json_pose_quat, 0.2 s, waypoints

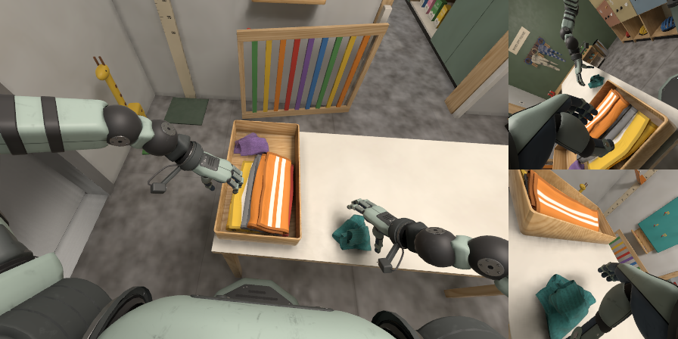R 340 -272 75, 2 1 -100, 91 42 3, 81, tips 12 -24 96, 18 102 96, 3 103 97, -11 103 94. L 376 105 175, 1 -7 -100, 3 100 -7, 46, tips 13 -10 105, 17 -69 105, 3 -69 105, -10 -69 102. Base. Head 5 58. Camera 122 5 687, 53 5 -85, 9 -100 0
{"right": {"position": [0.340, -0.272, 0.075], "rotation": [0.007, 0.537, 0.843, 0.011], "gripper": 0.081, "thumb": [0.012, -0.024, 0.096], "index": [0.018, 0.102, 0.096], "middle": [0.003, 0.103, 0.097], "ring": [-0.011, 0.103, 0.094]}, "left": {"position": [0.376, 0.105, 0.175], "rotation": [0.007, 0.014, 0.999, -0.035], "gripper": 0.046, "thumb": [0.013, -0.010, 0.105], "index": [0.017, -0.069, 0.105], "middle": [0.003, -0.069, 0.105], "ring": [-0.010, -0.069, 0.102]}, "base": [0.000, 0.000, 0.000], "head": [0.087, 1.013]}

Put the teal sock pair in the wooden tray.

{"right": {"position": [0.339, -0.271, 0.065], "rotation": [0.006, 0.541, 0.841, 0.011]}, "left": {"position": [0.376, 0.105, 0.176], "index": [0.018, -0.069, 0.105]}, "base": [0.000, 0.000, 0.001]}
